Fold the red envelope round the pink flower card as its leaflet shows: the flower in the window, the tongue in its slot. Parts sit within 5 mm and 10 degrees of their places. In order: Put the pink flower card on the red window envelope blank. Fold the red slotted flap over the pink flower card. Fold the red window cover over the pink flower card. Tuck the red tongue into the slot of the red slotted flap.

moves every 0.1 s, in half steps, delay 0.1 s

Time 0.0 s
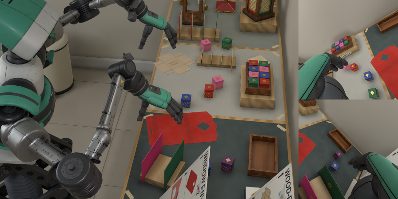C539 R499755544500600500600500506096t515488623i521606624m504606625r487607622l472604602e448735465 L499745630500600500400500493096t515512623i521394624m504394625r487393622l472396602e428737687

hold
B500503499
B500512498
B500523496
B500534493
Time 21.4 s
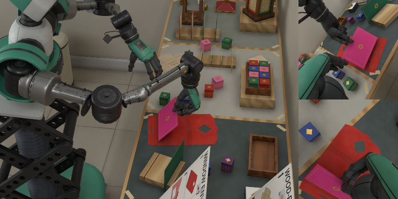C539 R516796599436577499577564500000t515540625i524552626m507552626r490542558l479541552e458747550 L485781635500600499421500561096t515512623i521394624m504394625r487393622l472396602e442755729

R504520499
R510522500498498500500i499496499m499495497
R514522499
R516524501
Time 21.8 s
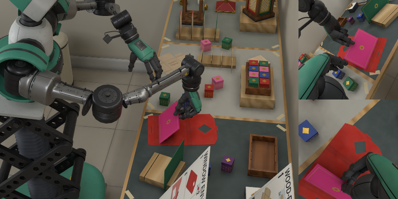C539 R517801599436577497577564500000t515540625i525552626m506552626r490542558l479541552e459748552 L485781635500600500421500561096t515512623i521394624m504394625r487393622l472396602e442755729

R516524501
R516524501
R515524501
R513524501
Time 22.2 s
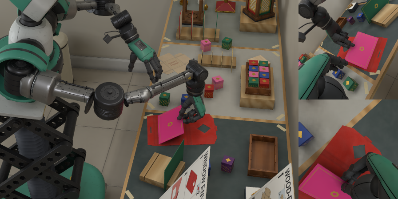C539 R521806599436576496576565500000t515540625i525553626m506553626r490542558l479541552e460749557 L485781635500600500421500561096t515512623i521394624m504394625r487393622l472396602e442755729

R508522500
R506518499
R504512499
R502506500
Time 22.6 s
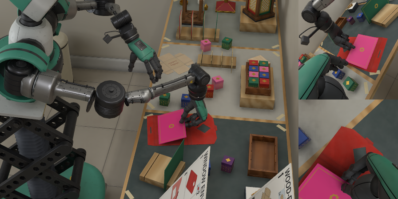C539 R522810599436576496576565500000t515540625i525553626m506553626r490542558l479541552e460751560 L485781635500600499421500561096t515512623i521394624m504394625r487393622l472396602e442755729

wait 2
Rt501507498i498495498m500496498
R500500500t500502499i499498499m500499499
Rt500499500i500501500m500501500
Rt500498500i500501500m500501500
Rt500498500i500502500m500501500
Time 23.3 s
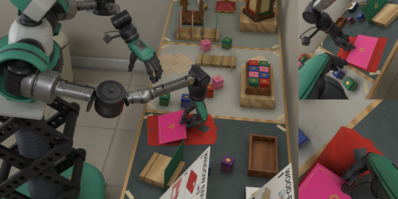C539 R523811599436577496577564500000t515539625i525555626m506555626r490542558l479541552e460751561 L485781635500600499421500561096t515512623i521394624m504394625r487393622l472396602e442755729

Rt500497500i500502500m500502500
Rt500494500i500507500m500505499r500500501l500500501
Rt500493500i499508499m500507499r500498503l500500503
Rt500495500i499505499r501497504
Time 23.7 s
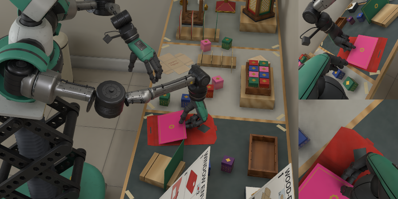C539 R523811599436577496577564500010t515534625i525559626m506559626r490541558l478541553e460751561 L485781635500600499421500561096t515512623i521394624m504394625r487393622l472396602e442755729

Rt500498500r500499505l501498505
Rr500500504l501498503
Rr500501503l500499503
hold
